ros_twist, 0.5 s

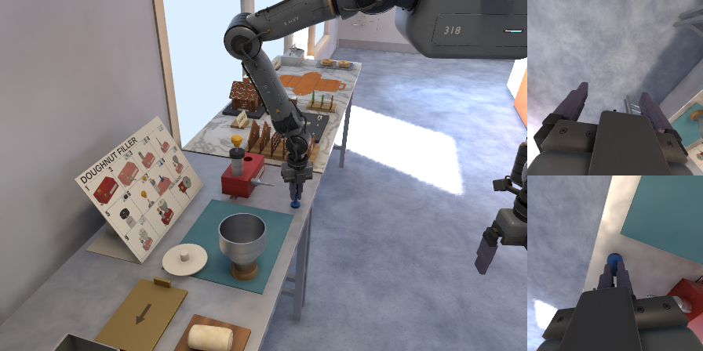R -66 -394 46, -1 0 -100, 26 -96 -1, 11. L 463 -6 270, 0 0 -100, 0 -100 0, 94. Base. Camera 1027 -455 827, -84 -4 -54, -5 100 0

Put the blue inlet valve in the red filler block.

right_twist: {linear: {x: -0.050, y: -0.050, z: 0.129}, angular: {x: 0.00, y: 0.00, z: 0.16}}
right_gripper: {position: 0.000}
left_twist: {linear: {x: 0.000, y: 0.000, z: 0.000}, angular: {x: 0.00, y: 0.00, z: 0.00}}
left_gripper: {position: 0.094}
cmd_vel: {linear: {x: 0.000, y: 0.000}, angular: {z: 0.000}}
